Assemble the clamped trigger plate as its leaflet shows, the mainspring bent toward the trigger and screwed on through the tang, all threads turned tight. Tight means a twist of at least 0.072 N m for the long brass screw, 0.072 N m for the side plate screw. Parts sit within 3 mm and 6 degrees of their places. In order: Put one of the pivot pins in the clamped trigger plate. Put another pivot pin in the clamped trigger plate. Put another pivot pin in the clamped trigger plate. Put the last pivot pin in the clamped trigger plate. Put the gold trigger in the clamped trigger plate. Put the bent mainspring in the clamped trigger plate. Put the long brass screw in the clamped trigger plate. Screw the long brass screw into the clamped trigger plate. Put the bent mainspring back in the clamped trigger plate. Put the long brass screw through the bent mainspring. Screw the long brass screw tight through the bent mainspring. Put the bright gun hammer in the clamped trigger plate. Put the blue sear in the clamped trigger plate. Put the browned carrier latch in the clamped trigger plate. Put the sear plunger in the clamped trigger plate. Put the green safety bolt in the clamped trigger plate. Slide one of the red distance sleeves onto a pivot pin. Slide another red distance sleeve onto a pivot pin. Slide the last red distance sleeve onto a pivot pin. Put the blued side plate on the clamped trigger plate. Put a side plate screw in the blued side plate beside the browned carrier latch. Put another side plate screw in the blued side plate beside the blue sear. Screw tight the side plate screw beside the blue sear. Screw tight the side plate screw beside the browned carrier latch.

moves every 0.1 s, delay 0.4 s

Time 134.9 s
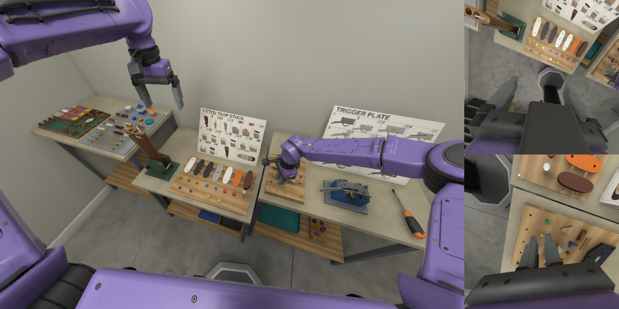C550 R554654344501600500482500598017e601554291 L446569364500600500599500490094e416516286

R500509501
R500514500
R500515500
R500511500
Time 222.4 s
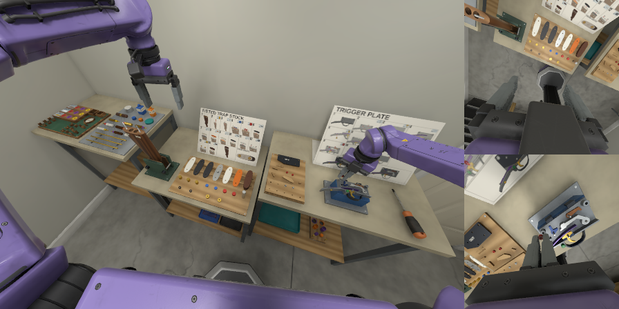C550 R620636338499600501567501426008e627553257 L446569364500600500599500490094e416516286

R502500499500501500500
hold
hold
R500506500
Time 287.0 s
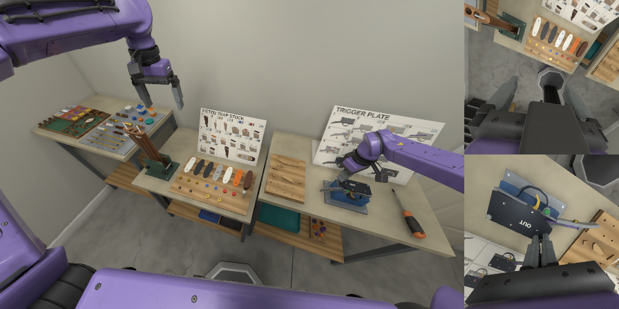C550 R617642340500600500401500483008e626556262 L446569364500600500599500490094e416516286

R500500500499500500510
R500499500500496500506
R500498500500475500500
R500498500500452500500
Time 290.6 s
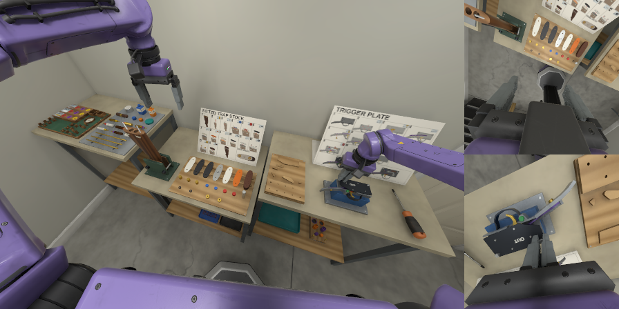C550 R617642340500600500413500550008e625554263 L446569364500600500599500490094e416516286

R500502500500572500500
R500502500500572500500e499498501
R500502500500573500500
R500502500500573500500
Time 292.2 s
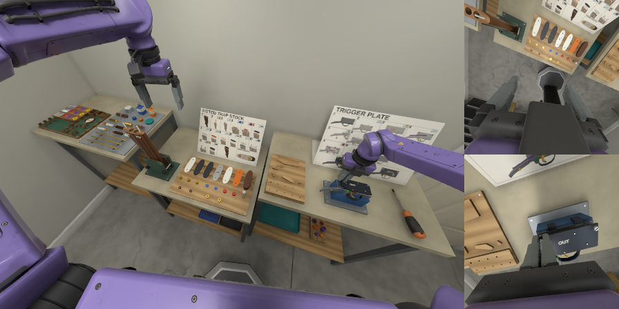C550 R617642340500600500575500433008e625555263 L446569364500600500599500490094e416516286

R500502500500573500500
R500502500500573500500
R500502500500573501500
R500502500500572501500
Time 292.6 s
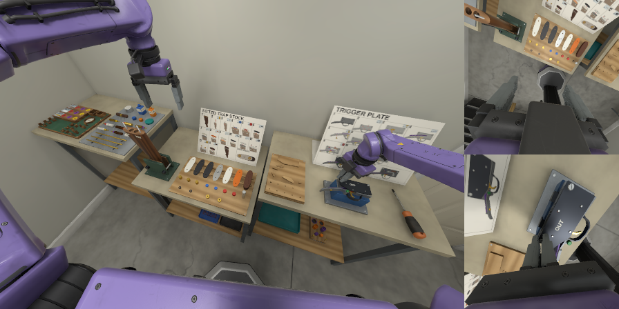C550 R617642340500600500497500400008e626555263 L446569364500600500599500490094e416516286

R500502500500572501500
R500502500500569500500
R500502500500549500500
R500502500500526500500
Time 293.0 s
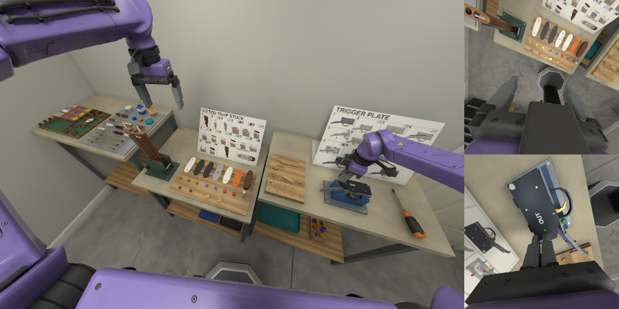C550 R617642340500600500429500430008e626556262 L446569364500600500599500490094e416516286

hold
hold
hold
R500501500499500500510
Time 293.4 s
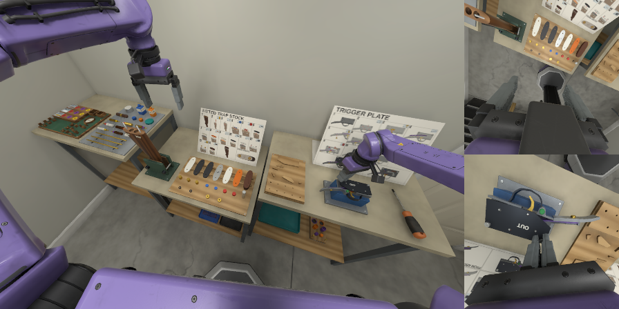C550 R617642340500600500401500485008e626556262 L446569364500600500599500490094e416516286

R500500500499496500506
R500499500500476500500
R500499500500453501500
R500499500500436501500
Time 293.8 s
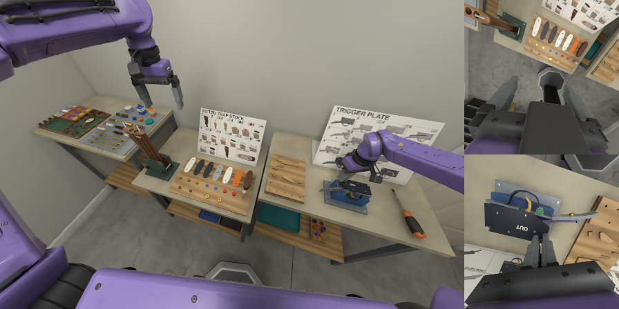C550 R617642340500600500401500487016e626556262 L446569364500600500599500490094e416516286

R500499500500430500500
R500499500500428500500
R500500500500428500500
R500500500500428500500
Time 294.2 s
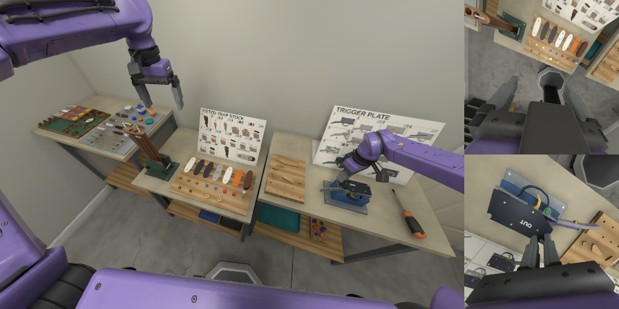C550 R617642340500600500423499437014e626556262 L446569364500600500599500490094e416516286

R500500500501428500500
R500499500501428500500
R500500500500428500500
R500500500500428500500
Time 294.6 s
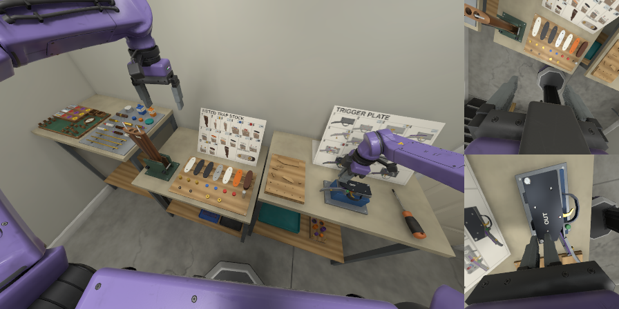C550 R617642340500600499487499401014e626555263 L446569364500600500599500490094e416516286

R500500500500428500500
R500500500500428500500
R500500499500428500500
R500500499500428500500
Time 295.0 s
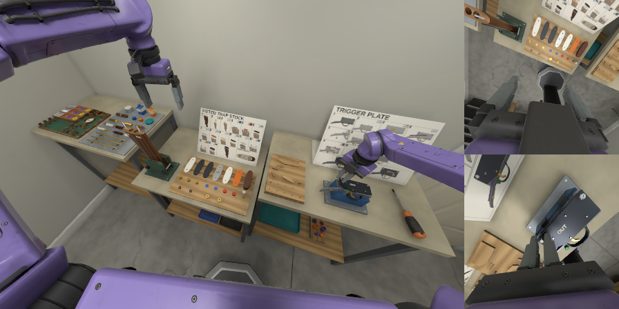C550 R617642340500600500575500434014e625555263 L446569364500600500599500490094e416516286

R500500500500428500500
R500500500500428500500
R499500500500428500500
R499500500500428500500
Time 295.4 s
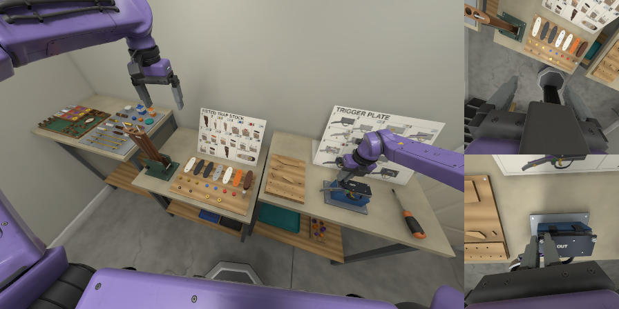C550 R617642340500600500600500504014e625555263 L446569364500600500599500490094e416516286

R500499500500428500500
R500499500500428500500
R500499500500428500500
R500500500499428500500
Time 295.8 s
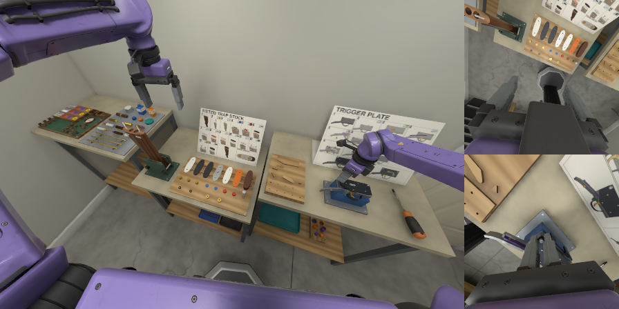C550 R617642340500600500552500585014e625554263 L446569364500600500599500490094e416516286

R500500500499428500500
R500501500499428500500
R500502500500432500486
R500502500500452500500
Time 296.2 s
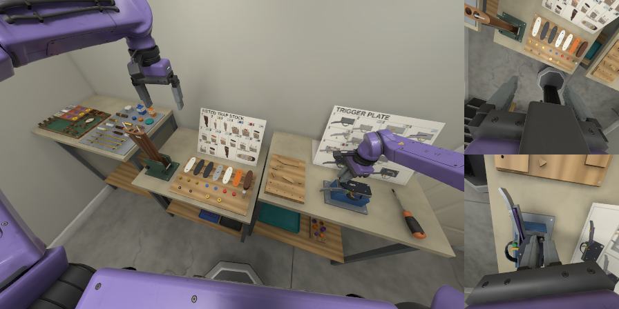C550 R617642340500600500468500595014e625554263 L446569364500600500599500490094e416516286

R500502500500475500500
hold
R500502500500503500500
R500502500500524500500
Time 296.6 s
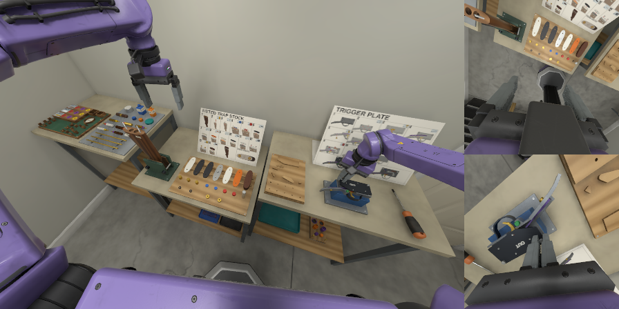C550 R617642340500600500414500551008e625554263 L446569364500600500599500490094e416516286

R500502500500548500500
R500502500500565500500
R500502500500571500500
R500502500500573500500
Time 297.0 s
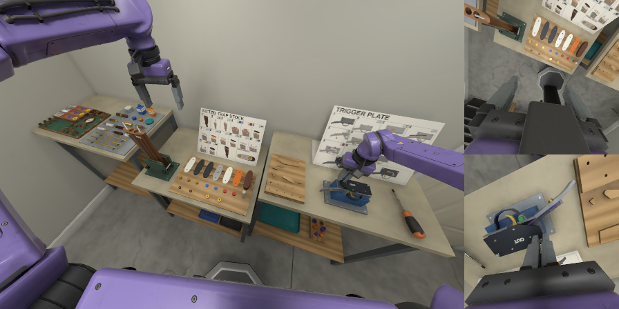C550 R617642340500600500416500554008e625554263 L446569364500600500599500490094e416516286

R500502500500573500500
R500502500500573500500
R500502500500573500500e500500500
R500502500501574500500
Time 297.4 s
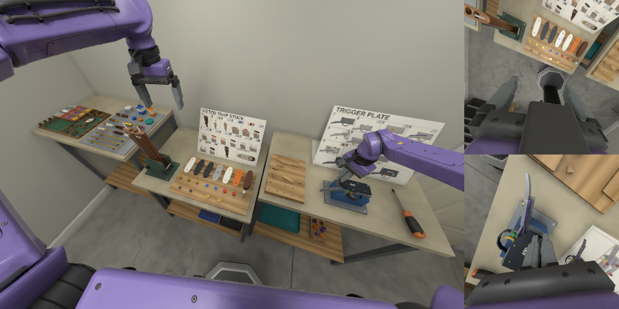C550 R617642340501600500480500598008e625554263 L446569364500600500599500490094e416516286

R500502500501574500500
R500502500500574500500
R500502500500573500500
R500502500500573500500
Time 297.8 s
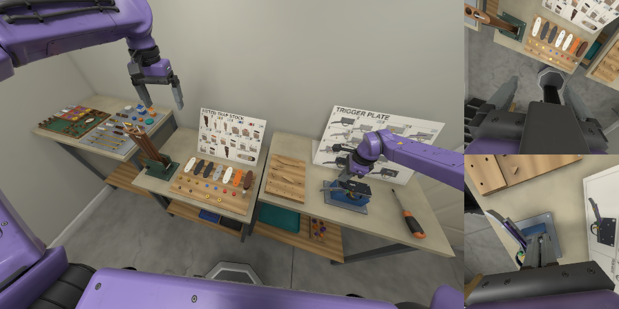C550 R617642340500600500570500572008e625554263 L446569364500600500599500490094e416516286

R500502500500573500500
R500502500500574500500
R500501500500574500500
R500501500500573500500
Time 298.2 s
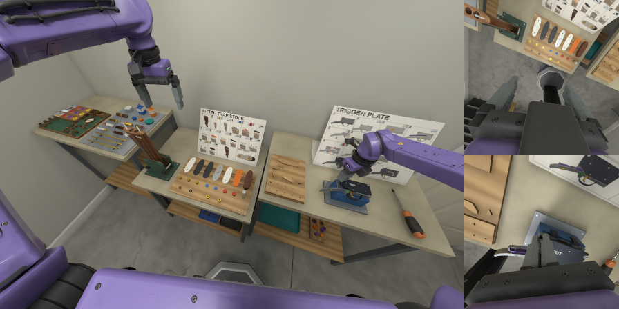C550 R617642340500600500600500493008e625555263 L446569364500600500599500490094e416516286

R500501500500573500500
R500501500500573500500e499499501
R500501500500573500500
R500501500500573500500
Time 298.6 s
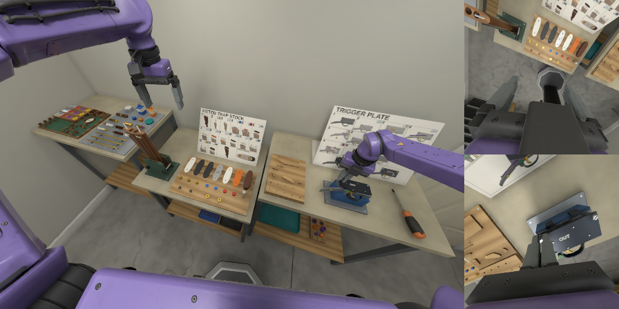C550 R617642340500600500559500419008e626555263 L446569364500600500599500490094e416516286

R500501500500573500500
R500501500500573500500
R500501500500573500500
R500501500500572500500
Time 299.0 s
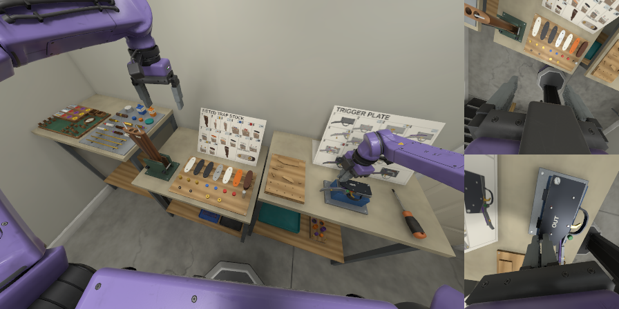C550 R617642340500600500475500403008e626555263 L446569364500600500599500490094e416516286

R500501500500568500500
R500501500500548500500
R500501500500525500500
hold
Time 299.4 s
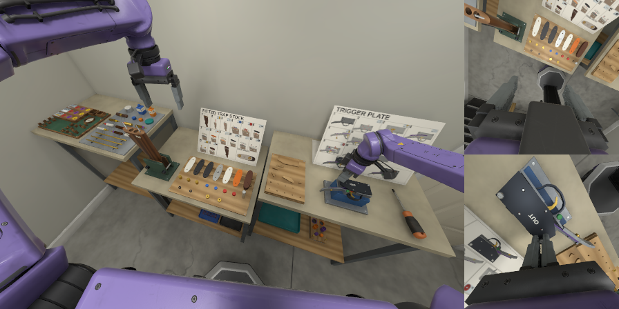C550 R617642340500600500410500456008e626555262 L446569364500600500599500490094e416516286

hold
hold
R500501500500500500510
R500501500500500500506
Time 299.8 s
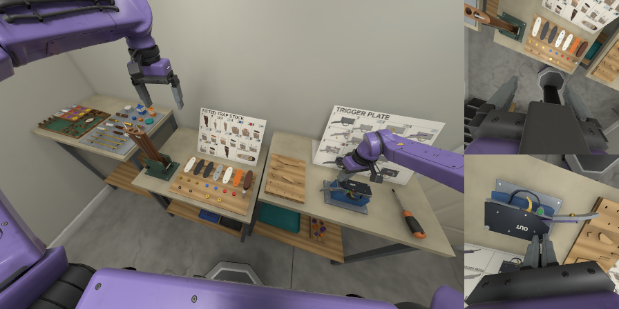C550 R617642340500600500401500486008e626556262 L446569364500600500599500490094e416516286

R499500500
R500495500
R501489500500496501500
R504485499500478501500
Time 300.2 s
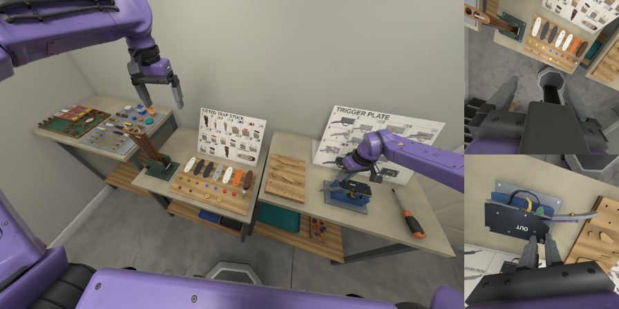C550 R617642340500600500401500487014e626556263 L446569364500600500599500490094e416516286

R506484498500457500500
R509487497500441500500
R510491496500434500503
R511495496500432500500
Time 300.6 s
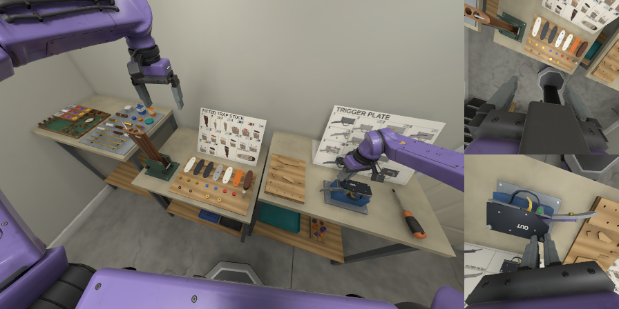C550 R618638339500600500404500474014e626555261 L446569364500600500599500490094e416516286

R511497496500431500500
R511497497500430500500
R510497497500430500500
R510497496500430500500
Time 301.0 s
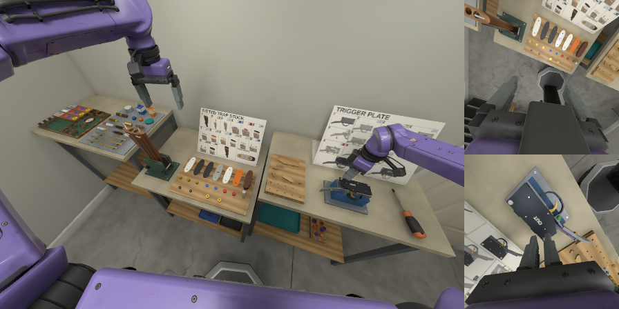C550 R621635338500600500450500413017e627554259 L446569364500600500599500490094e416516286

R510498496500431500500
R511498496500431500500
R511499497500431500500
R511500496500430500500
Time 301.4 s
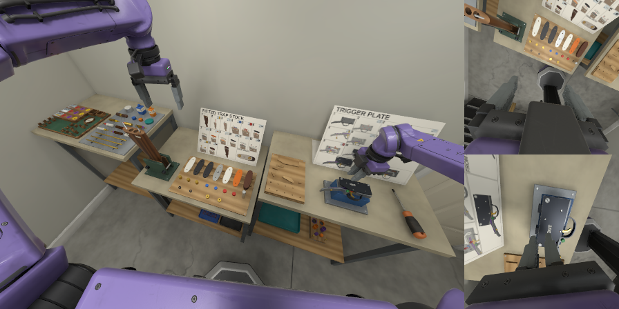C550 R624634337500600500522500402017e627554258 L446569364500600500599500490094e416516286

R510500496500430500500
R510500496501430500500
R510500497500431500500
R511501497500431500500
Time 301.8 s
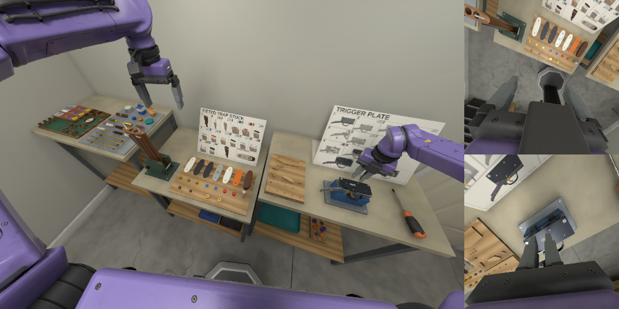C550 R629634336500600499592500460017e628554256 L446569364500600500599500490094e416516286

R511501497500431500500
R511501496500430500500
R510501496500430500500
R510502496500430500500
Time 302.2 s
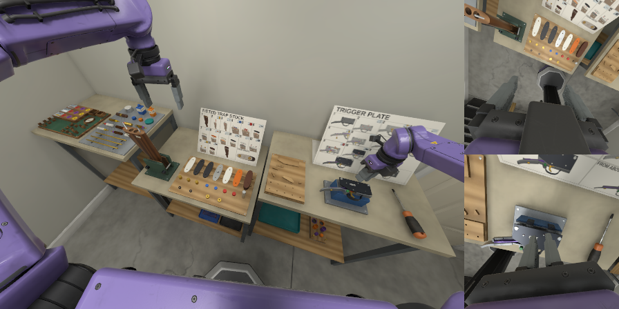C550 R632634335500600500591500541017e628554255 L446569364500600500599500490094e416516286

R510502496500431500500
R511503497500431500500
R511504497500431500500
R510507497500433500500
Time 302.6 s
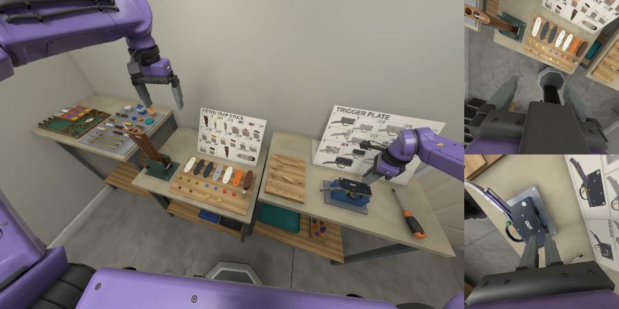C550 R636635333500600500530500595017e629554254 L446569364500600500599500490094e416516286

R509509496500438500500
R506508497500457500500
hold
R501501500
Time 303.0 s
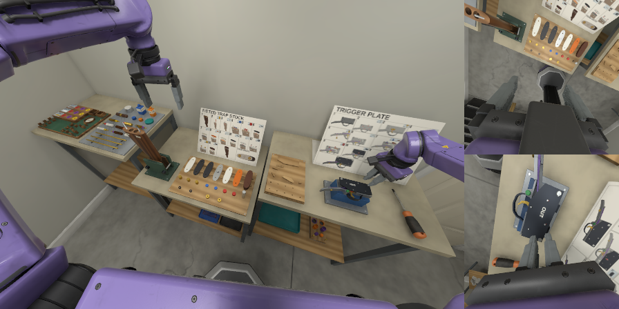C550 R640637332500600500451500587017e629555253 L446569364500600500599500490094e416516286

hold
hold
R500503500
R500506500
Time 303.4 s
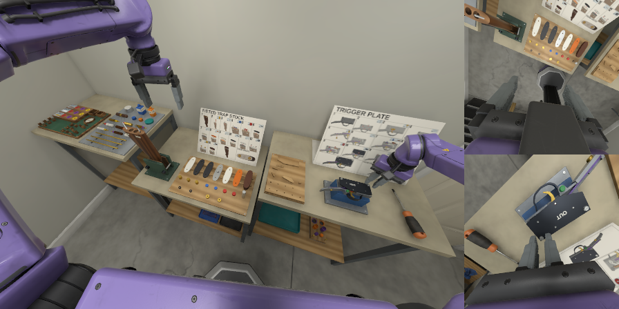C550 R641638332500600500428500570017e629556253 L446569364500600500599500490094e416516286

R500508500
R500508500
R500506500
R500503500500500500483
hold
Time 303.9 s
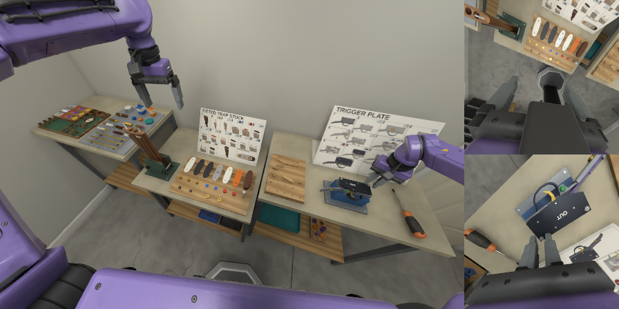C550 R641640332500600500428500570017e629556253 L446569364500600500599500490094e416516286

hold
hold
R500500500500504500500
R500500500500524500500
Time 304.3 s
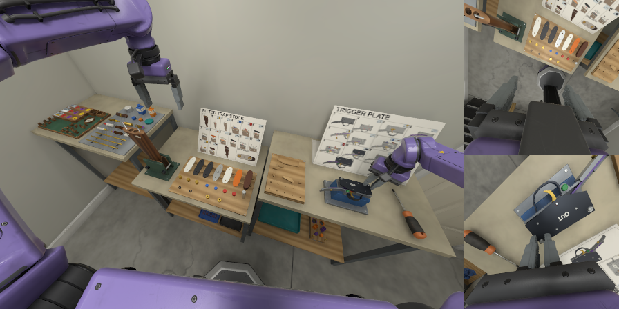C550 R641641332500600500429500570008e629557254 L446569364500600500599500490094e416516286

R500500500500547500500
R500500500500564500500
R500500500500570500500
R500500500500572500500
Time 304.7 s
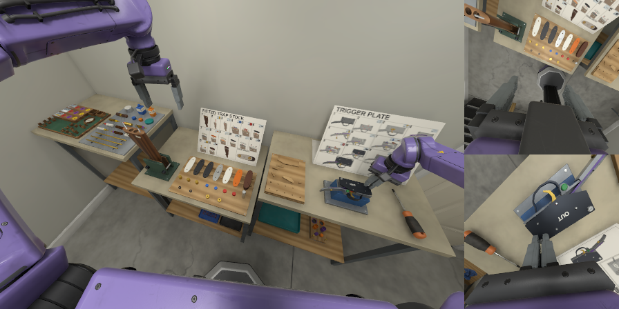C550 R641641332500600500440500580008e629557254 L446569364500600500599500490094e416516286

R500500500500572500500
R500500500500572500500
R500500500500572500500e499497502
R500500500499572500500
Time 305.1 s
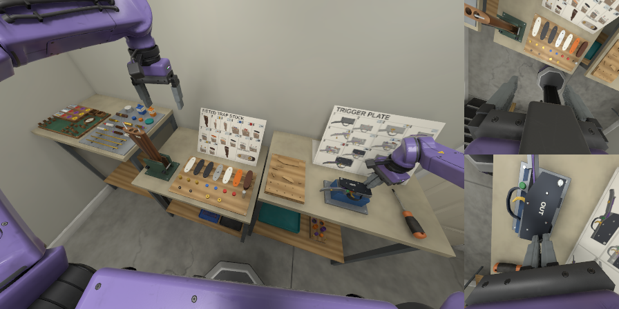C550 R641641332500600500508500600008e629557254 L446569364500600500599500490094e416516286

R500500500499572500500
R500500500500572500500
R500500500500572499500
R500500500500572499500
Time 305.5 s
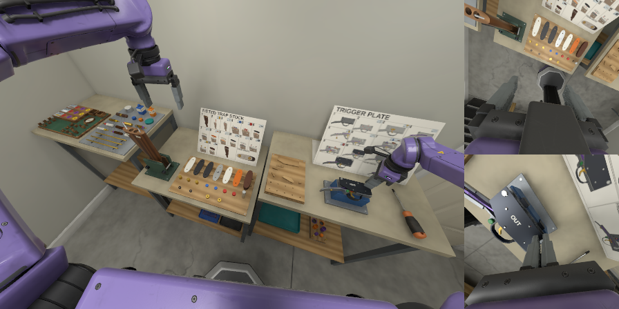C550 R641641332500600500587500549008e629557254 L446569364500600500599500490094e416516286

R500500500500572500500
R499500500500572500500
R499500500500572500500
R499500500500572500500
